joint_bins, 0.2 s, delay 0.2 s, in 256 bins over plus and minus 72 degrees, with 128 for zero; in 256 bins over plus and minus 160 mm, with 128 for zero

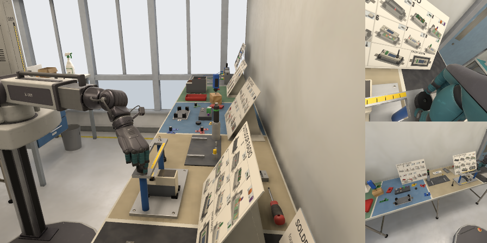R joints 21 91 88 -17 -57 30, 674 -271 168, 3 1 -100, 70 -71 1, 8, tips 15 28 122, 16 69 123, 6 33 78, -8 29 70, -17 30 61. Torso joints 678. Base. Camera 913 -995 587, -14 93 -34, 99 13 -3

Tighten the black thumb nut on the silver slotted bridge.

125 128 160 120 103 165 0 128 128 128 128 128 128 128 128 127 128 129 127 128 128 127 128 128 128 128
